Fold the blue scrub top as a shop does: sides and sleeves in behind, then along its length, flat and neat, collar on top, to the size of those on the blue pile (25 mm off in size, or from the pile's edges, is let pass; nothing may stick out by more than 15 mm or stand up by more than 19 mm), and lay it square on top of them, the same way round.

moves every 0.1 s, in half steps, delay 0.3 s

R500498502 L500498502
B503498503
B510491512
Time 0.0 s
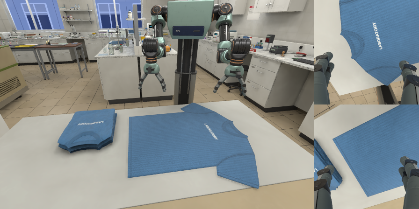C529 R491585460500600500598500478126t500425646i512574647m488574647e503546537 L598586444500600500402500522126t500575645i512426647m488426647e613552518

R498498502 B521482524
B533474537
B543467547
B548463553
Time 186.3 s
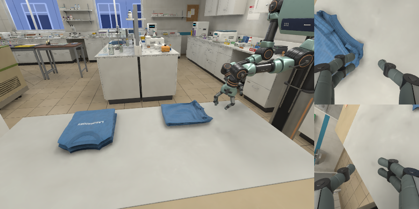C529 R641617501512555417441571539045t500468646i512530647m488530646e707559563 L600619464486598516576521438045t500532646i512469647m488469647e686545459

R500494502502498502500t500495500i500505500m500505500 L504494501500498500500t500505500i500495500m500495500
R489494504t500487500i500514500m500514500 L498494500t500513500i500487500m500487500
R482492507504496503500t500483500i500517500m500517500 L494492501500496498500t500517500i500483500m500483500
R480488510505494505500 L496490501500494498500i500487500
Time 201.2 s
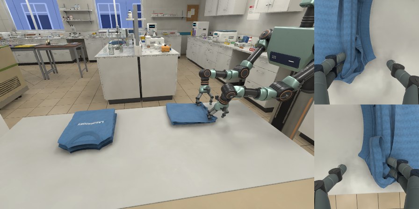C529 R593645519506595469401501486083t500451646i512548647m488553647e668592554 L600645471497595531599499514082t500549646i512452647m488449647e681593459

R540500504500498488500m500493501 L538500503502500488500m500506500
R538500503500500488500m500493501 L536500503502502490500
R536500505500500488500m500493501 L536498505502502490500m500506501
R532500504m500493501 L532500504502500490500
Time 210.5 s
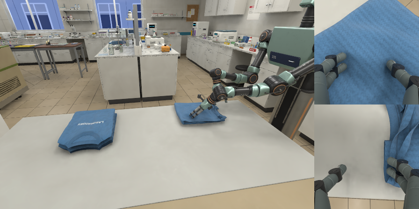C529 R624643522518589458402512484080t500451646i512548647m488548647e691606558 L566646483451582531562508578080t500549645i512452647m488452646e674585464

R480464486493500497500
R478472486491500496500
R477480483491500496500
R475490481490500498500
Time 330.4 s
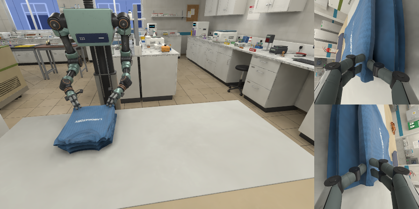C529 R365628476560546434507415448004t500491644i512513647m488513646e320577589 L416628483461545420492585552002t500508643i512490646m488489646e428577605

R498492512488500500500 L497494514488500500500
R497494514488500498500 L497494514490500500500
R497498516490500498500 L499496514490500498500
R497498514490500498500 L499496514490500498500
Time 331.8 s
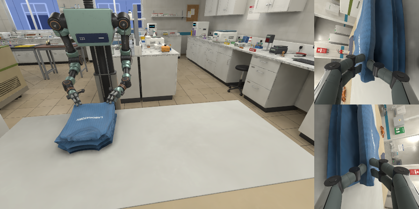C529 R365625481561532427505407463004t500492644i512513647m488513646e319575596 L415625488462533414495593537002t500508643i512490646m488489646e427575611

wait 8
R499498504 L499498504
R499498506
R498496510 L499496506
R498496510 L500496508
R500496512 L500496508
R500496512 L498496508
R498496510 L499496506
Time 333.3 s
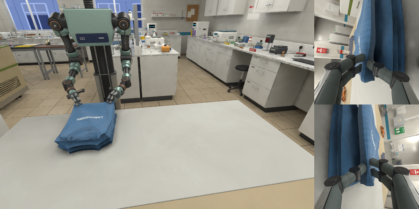C529 R364625482561532427505407463004t500492644i512513647m488513646e319574596 L415625489462533414495593537002t500508643i512490646m488489646e427575611

R498498508 L499498506
R499502506 L499502504
R499504504498500500500 L499506504498500500500
R500510502496500499500 L502510502496500499500
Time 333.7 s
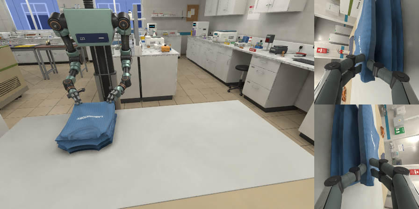C529 R364625484561532427505407463004t500492644i512513647m488513646e319574598 L415625490462533413495593537002t500508643i512490646m488489646e427574613

R500514502494500499500 L502514502494500499500
R500516502494500499500 L500516502494500499500
R500516502 L500516502496500501500
R500516502496500501500 L500514502496500501500
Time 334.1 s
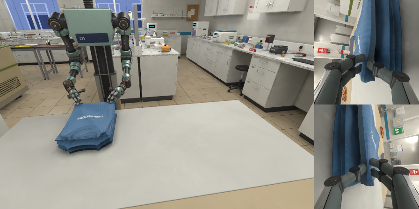C529 R364626485561531427505407464004t500492644i512513647m488513646e319574598 L415626490462531413495593536002t500508643i512490646m488489646e427574612

R499514504494500501500 L500514502494500499500
R499512504 L500512502
R498508502 L500508502498500500500
L500504502
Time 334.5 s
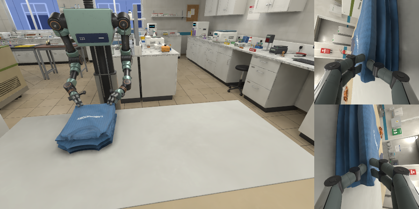C529 R364630485561528426505405468004t500492644i512513647m488513646e319574597 L415630491462528412495595532002t500508643i512490646m488489646e428575611

R500500500
hold
R500498502498500500500
hold
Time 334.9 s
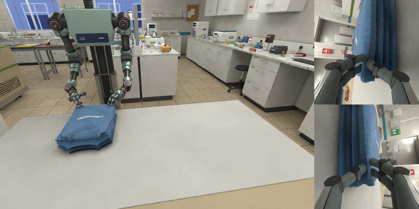C529 R364631485561527426505405469004t500492644i512513647m488513646e318575596 L415631491462527412496595531002t500508643i512490646m488489646e428575610

hold
R500500500
hold
hold
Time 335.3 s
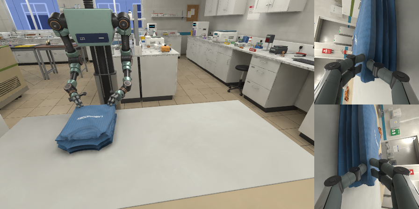C529 R364631485561527425505405470004t500492644i512513647m488513646e318575596 L415631491462527412496595531002t500508643i512490646m488489646e428575610

hold
R500496500t500513494i500487495m500488495 L500496500i500510496m500511496
R500494500t500506497i500492497m500493497 L500494500t500496499i500505498m500506498
R500494502t500496501i500499499m500500499 L500494502t500505502i500498500m500499500
R499494506t500491502i500503500m500503500 L499494504t500510503i500494501m500495501
R498494508t500489502i500505500m500505500 L498494508t500511502i500492501m500493500
R498494510t500491501i500505500m500505500 L498494510t500509501i500494501
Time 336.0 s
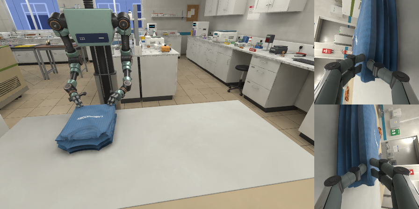C529 R364631485561527425505405470004t500491644i512513647m488513647e318575596 L415631491462527412496595531002t500508643i512489646m488489646e428575610

R499494514i500505500m500505500 L499494514i500495500m500495500
R499494516 L499494514t500503500
R499494516t500498500i500503500m500503500 L499494516t500502500i500497500m500497500
R497492514t500497500i500504500m500504500 L497494514t500503500i500496500m500496500
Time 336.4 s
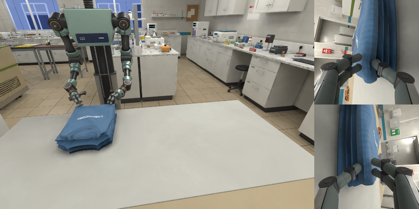C529 R364630486561527425505405470020t500480646i512518647m488518646e318574597 L415630492462527412496595531020t500520646i512482647m488482646e427575612

R498494512 L498494512t500503500i500496500
R498494508t500497500i500504500m500504500 L498494510t500503500i500496500m500496500
R499494506t500497500i500503500m500503500 L499494506t500503500i500497500m500497500
R499494504 L499494504
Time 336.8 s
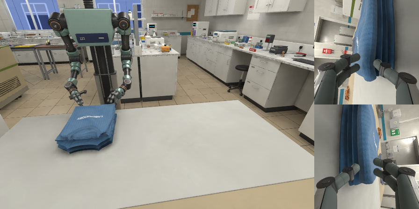C529 R364629489561527425505405470027t500477646i512522647m488522646e318573600 L414629495462527412496595531027t500523646i512479647m488478647e427573614

hold
R500498500 Li500499500m500499500
hold
hold
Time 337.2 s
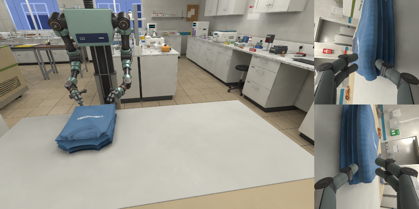C529 R363628490561527425505405470034t500474646i512525647m488525647e318572602 L414628496462527412496595531034t500526646i512475647m488475647e427573616

hold
L500498500
R500500500 L500498498
hold
R500500500
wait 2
R500486502502500500500t500497500i500503500m500503500 L499486504t500503500i500497500m500497500
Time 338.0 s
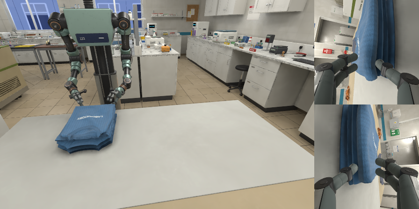C529 R363628490561527425505405470034t500474646i512525647m488525647e318572601 L414628496462527412496595531035t500526646i512475647m488475647e427573616

R499470504506500501500 L499472504504500501500
R500456500508500500500 L498458502506500501500i500498500m500498500
R502450492508500500500 L499450496508500502500
R504452480508500502500 L501452484510500502500
R504458472508500502500 L505458475510500502500
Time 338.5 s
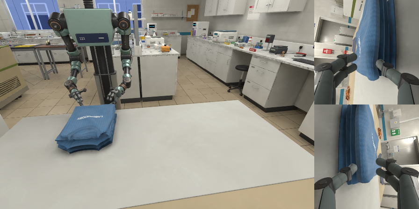C529 R363626490561528426505405468038t500472646i512527647m488527647e318571603 L414626496462528412495595532039t500528646i512473647m488473647e426572617

R505468466508500502500 L506468471508500502500
R504478468506500501500 L505476473506500499500
R503484474504500501500 L502484478504500499500
R502490478504500501500 L504490480504498501500
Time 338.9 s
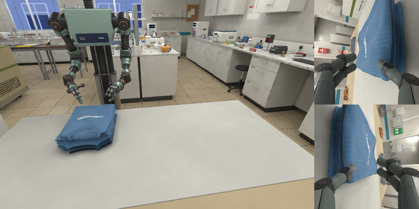C529 R364616487561533428506407463040t500471646i512528647m488528647e319571604 L414616494462533414494592538040t500529646i512472647m488472647e425572618

R502490472504502501500 L505490473504498501500
R502488462505504503500 L508488461506496499500
R504488448507504504500 L509488447509496498500
R505488436509506504500 L511488437509496498500
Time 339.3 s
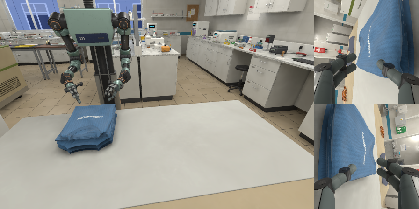C529 R365613481560536429506409459040t500471646i512528647m488528647e320573599 L415613488462536415494591541040t500529646i512472647m488472647e425573614

R506490428509506504500 L511490427511494498500
R507490426511506506500 L513492425511494498500
R506494428511506506500 L513494425511494496500
R506496428509506506500 L512496427511494496500
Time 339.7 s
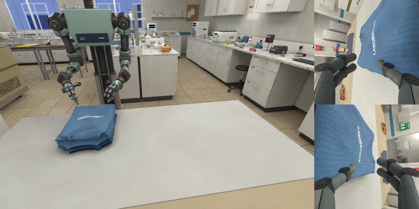C529 R365611471557541429507411455040t500471646i512528647m488528647e322576591 L417611478464541416494589546040t500529646i512472647m488472647e425576605

R508502428509506506500 L511500427511494498500
R509504426509506506500 L511504425513494498500
R509508426511506504500 L511506423513494498500
R509510426511506504500 L512508421511494498500
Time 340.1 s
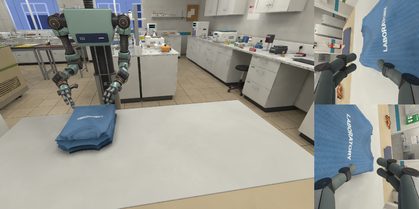C529 R366610456553548430508415448040t500471646i512528647m488528647e326579575 L420610462469548418494585552040t500529646i512472647m488472647e426579589

R509514426509506506500 L512514421511494498500
R509516424509506506500 L512516421511494496500
R509518426509506506500 L512520421511494496500
R509520426509506506500 L511520423511494498500
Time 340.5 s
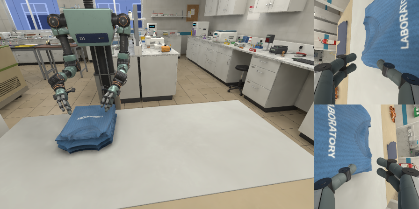C529 R368612440548555432509420441040t500471646i512528647m488528647e328578559 L422612446473555421492581559040t500529646i512472647m488472647e428578571

R509522436509504506500 L509520433509496498500
R508518449507504504500 L509518445507496497500
R505512466 L505514462504498499500
R502506480502502502500 L505506476504498499500
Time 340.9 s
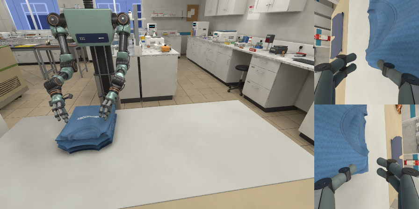C529 R370617424543561434509424436040t500471646i512528647m488528647e331574541 L425617429477561425491576564040t500529646i512472647m488472647e431573552

R500506492 L502506490
R502508498 L500506498
R500514502 L499514504
R500514502 L500514502
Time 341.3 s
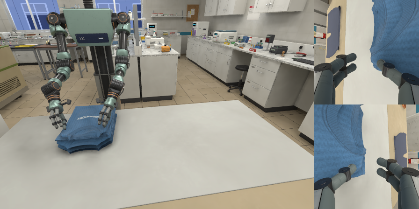C529 R371621415541565435510427433040t500471646i512528647m488528647e332569531 L426621420479565427491573567040t500529646i512472647m488472647e433567541

R500516502 L500516502
R500516502 L500516502
R500514502 L501514504
R499510504 L499510504
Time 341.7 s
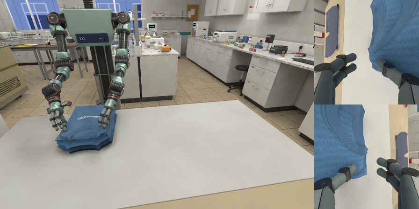C529 R371623415540565435510427433040t500471646i512528647m488528647e332568529 L426623419479565427491573568040t500529646i512472647m488472647e433566539

L499506504
R499502504 Lt500501500
Rt500499500 Lt500502500
Rt500498500
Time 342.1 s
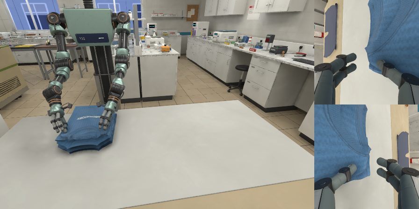C529 R371626414540565435510427433039t500471646i512528647m488528647e332568528 L426626419479565427491573568039t500528646i512472647m488472647e434565538

Lt500503500
Rt500497500
Lt500504501
Rt500496501 Lt500504501
hold
Lt500504501
Lt500505501
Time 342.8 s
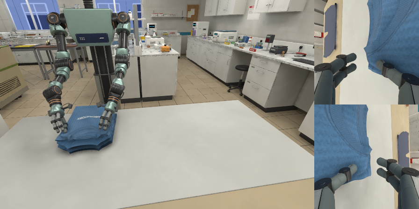C529 R371627415540565435510427433039t500472645i512528647m488528647e332568528 L426627419479565427491573568039t500528645i512472647m488472647e434565538

R500500502t500496501
R500502502 L500502502
R500504500 Lt500505501
L500502502
R499502496t500495501 L500502500
R500502492 L500502498
R498502487 L501502496
R498502487500500500500 L501502496t500506501
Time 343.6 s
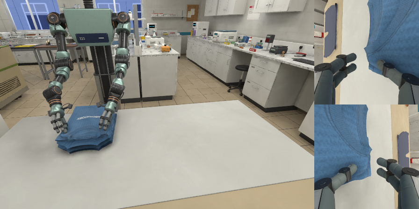C529 R371627415540565435510427433039t500472645i512528647m488528647e332568528 L426627419479565427491573568039t500528645i512472647m488472647e434565538

R499502485 L501502494
R499502484
R499502484 L501502494
R499502485t500496501 L501504494
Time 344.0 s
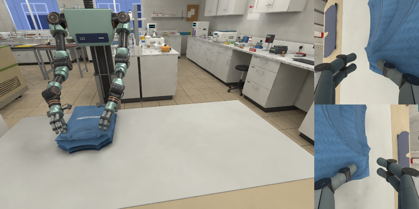C529 R371627413540565436510427432040t500471645i512528647m488528647e332566525 L427627419479565427491573568040t500529645i512472647m488472647e434564537

R499502485 L502504492
R499502485 L501502494
R498502487 L501502494t500504502
R500502490
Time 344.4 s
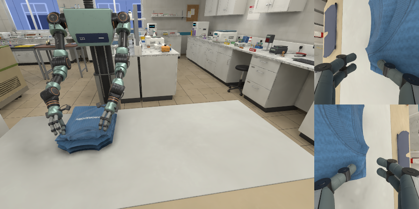C529 R371627410540565436510427432040t500470645i512528647m488528647e332563521 L427627418479565427491573568041t500530645i512472647m488472647e434563535

R499502494t500497501 L500504498
Lt500503501
hold
hold
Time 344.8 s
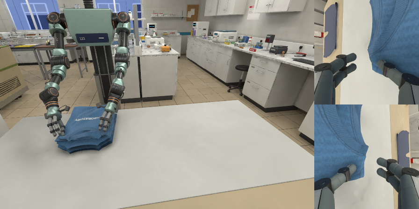C529 R371627408540565436510427432041t500470645i512528647m488528647e332561519 L427627417479565427491573568041t500530646i512472647m488472647e435562534

R499504496 L501502496
R499504494t500498501 L501502494t500504500
R499502494 L502502490
R500502492 L504502489
R500502492 L504502489
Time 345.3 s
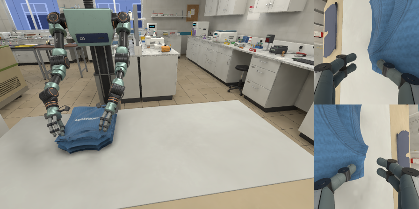C529 R371627408540565436510427432040t500470646i512528647m488528647e332561518 L427627416479565427491573568040t500529646i512472647m488472647e435561534

R500502492 L504502489
R499502494 L502500490t500503501
R499502494 L502500492
hold
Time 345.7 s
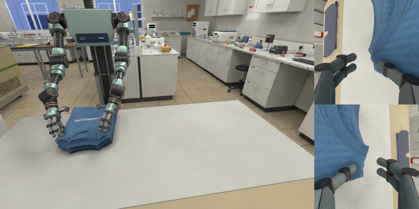C529 R371627406540565436509427432040t500471646i512528647m488528647e332559516 L428627414479565427491573568041t500530645i512472647m488472647e436559531

hold
L500502500t500502501
hold
hold
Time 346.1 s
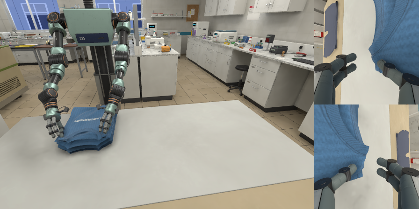C529 R371627405540565436510427432040t500471646i512528647m488528647e332558514 L428627413479565427491573568041t500530646i512472647m488472647e436557529

R498496500502500500500t500492500i500504500m500504500 L500496500500500500500t500507501i500496500m500496500
R498488500504500501500t500484500i500510500m500510500 L500488500504500501500t500514500i500490500m500490500
R498478502508500500500t500483500 L500478502510500502500t500515500
R499470506514498501500t500485500 L499468506513500505500t500514499
R497460514518498502500t500489499 L499460514517502505500t500510499
R495452517520500502500t500494499 L500452518520502504500
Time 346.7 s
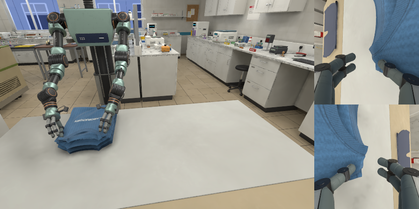C529 R371626405540566437510428431047t500467646i512531647m488531647e332558515 L428626413479566428490572569047t500533646i512469647m488469647e436557529

R493452523524500501500t500503500 L501452525524500505500t500497500
R491456527526500501500t500508501 L500456529525500505500t500493501
R489460533526498501500 L503460535525502505500
R489466536524498503500t500505500 L503464537524502505500
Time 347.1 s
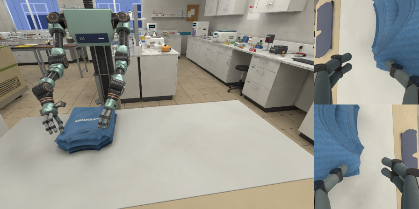C529 R371620407540574445511437423068t500452645i512538647m488538647e331559516 L429619415476574437489563577067t500547645i512463647m488463647e436558530

R487470544526498503500 L503470545523500507500t500498500
R484474550526498501500 L504474552525500507500
R483478556526500501500 L504478560525502507500
R482482560526500501500 L504482562525502505500
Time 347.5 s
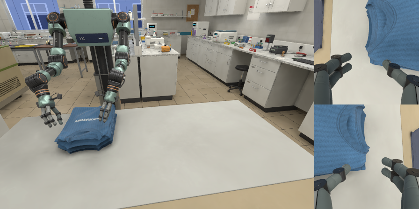C529 R368612413540583460512452413061t500460646i512538647m488538647e331559515 L429612422473583451487548587061t500540646i512462647m488462647e437558530

R479486563526498501500 L505488568525502505500
R476490569524498501500 L506490573525502505500
R475496575524498501500 L507496579525502507500
R477498577524498501500 L506498581523500507500
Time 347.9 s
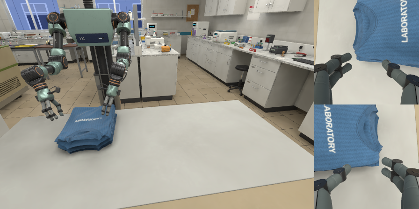C529 R365608424539589476512469406060t500461645i512538647m488538647e329561517 L430608433469589466486531594060t500540646i512462647m488462647e438561533

R480500569522498502500 L506502575522500504500
R482502560518500502500 L504502564518502504500
R485504544514500501500 L503502547514502503500
R488502530510500500500 L502502533510500502500
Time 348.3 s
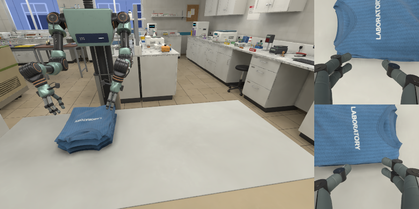C529 R360607439538592492514486402060t500461645i512538647m488538647e326565522 L431607449465592481486514598060t500540646i512462647m488462647e440565538

R495500517 L501502516
hold
hold
hold
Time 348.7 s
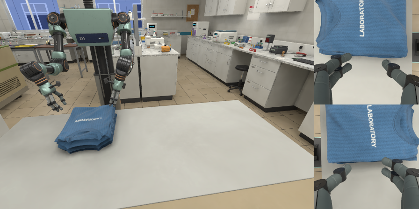C529 R357608449538593501514496401060t500461645i512538647m488538647e324567526 L431607459464593491486504599060t500540646i512462647m488462647e442567542

R503502507500498500500 L495502507500502500500
R503508515498496500500 L489506514498504500500
R507516526498494500500 L483516523498506500500
R509522535498494500500 L480522531498506500500
R511524539498492500500 L475524534498508500500
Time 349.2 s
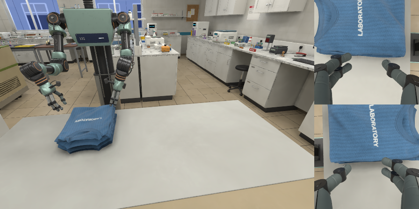C529 R357608450538593502514497401060t500461645i512538647m488538647e324568526 L431608460463593492486503599060t500540646i512462647m488462647e442568543

R510526541498492500500 L475526534498508500500
R513526539498492500500 L475526532498508502500
R513526537498492500500 L475526534498508502500
R513526537498492500500 L473526533498510500500
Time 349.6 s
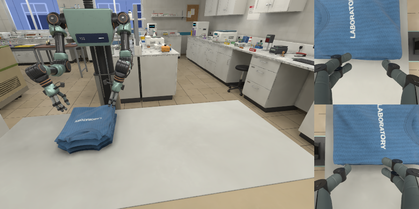C529 R359612456538593503519495402060t500461645i512538647m488538647e325571532 L427612465463593492491505599060t500540646i512462647m488462647e438571548

R511524537498492500500 L475524532498508500500
R506518530498494500500 L481518525498506500500
R504514521498496500500 L486514520
R502512511 L494510511500502500500
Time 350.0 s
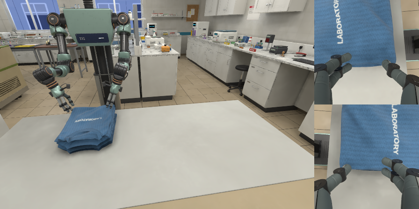C529 R361618463538593504524494403060t500461645i512538647m488538647e327574539 L422618472463592493497506600060t500540646i512462647m488462647e434574554

R501512504 L499512504
R502518502 L502518500
R500524502 L500524500
R499526504 L500526502
